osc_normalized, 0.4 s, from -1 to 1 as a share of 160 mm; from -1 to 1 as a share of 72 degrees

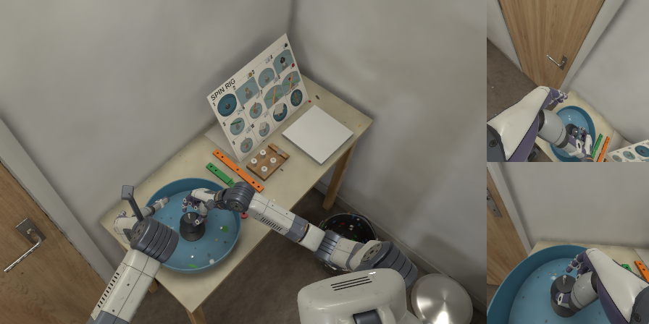R 639 -108 112, 12 58 -81, 98 -18 2, 30, tips 15 15 124, 15 75 125, 7 45 64, -10 42 57, -22 41 51. L 577 52 492, 38 -68 -63, -56 -71 42, 96, tips 15 12 123, 21 -106 124, 4 -106 125, -13 -107 122, -28 -104 102. Camera 88 241 1470, 35 -39 -85, -74 -67 0

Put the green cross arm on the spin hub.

[0.000, 0.001, 0.114, 0.000, 0.000, 0.000, 0.35, 0.001, 0.016, 0.000, 0.000, 0.000, 0.000, 0.000, -0.004, 0.042, -0.002, -0.002, 0.022, 0.000, -0.003, 0.022, 0.000, 0.000, 0.000, 0.000, 0.000, 0.000, -1.00, 0.000, 0.000, 0.000, 0.000, 0.000, 0.000, 0.000, 0.000, 0.000, 0.000, 0.000, 0.000, 0.000, 0.000, 0.000]
